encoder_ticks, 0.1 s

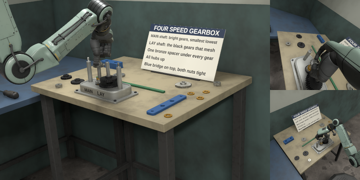R joints 13 4 116 33 -99 -40, 514 28 115, -8 9 -99, 76 65 0, 8, tips 23 38 129, 25 76 130, 8 54 75, -14 51 68. Torso joints 690. Base. Camera -426 -1104 494, 67 67 -32, 69 -72 -6
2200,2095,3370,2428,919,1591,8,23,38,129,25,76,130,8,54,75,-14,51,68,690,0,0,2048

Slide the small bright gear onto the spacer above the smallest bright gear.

2196,2071,3342,2412,978,1584,0,25,54,122,27,62,123,8,55,75,-13,51,68,690,0,0,2048
